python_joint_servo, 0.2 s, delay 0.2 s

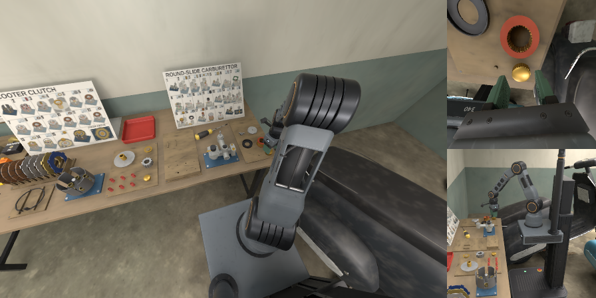R joints 34 21 121 1 38 -53, 379 -212 45, 1 1 -100, 32 -95 0, 47. Torso joints 459. Base. Head -17 54. Camera 10 145 650, 57 -17 -80, -29 -96 0
arm.servo_j([0.590, 0.365, 2.107, 0.016, 0.668, -0.925])
arm.gripper.move(0.047)
torso.move(0.459)
base.move(0.000, 0.000, 0.000)
head.move(-0.295, 0.935)

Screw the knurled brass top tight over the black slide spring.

arm.servo_j([0.590, 0.398, 2.111, 0.016, 0.631, -0.925])
